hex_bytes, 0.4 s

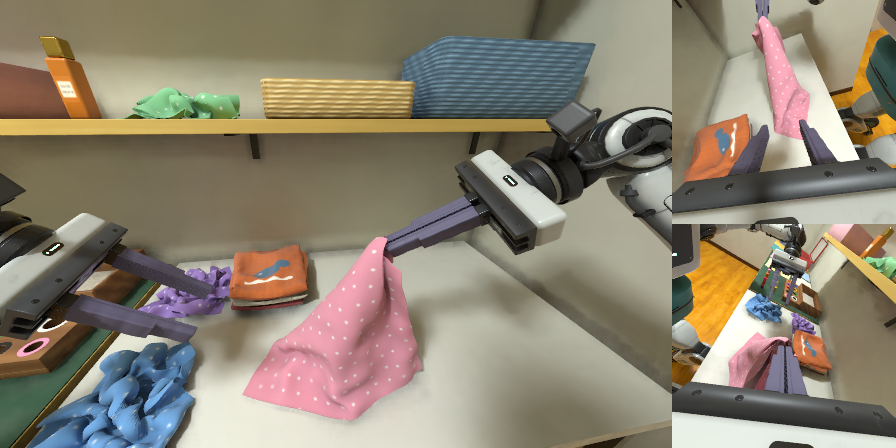R 86 163 279, -84 53 10, -13 -37 92, 2. L -199 239 232, 72 66 22, 14 17 -98, 56. Base. Head 0 25. Camera 1209, 0 42 91, 100 0 0

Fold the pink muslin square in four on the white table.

9488A671B800800800FE98008008008008008008F9800800800800800
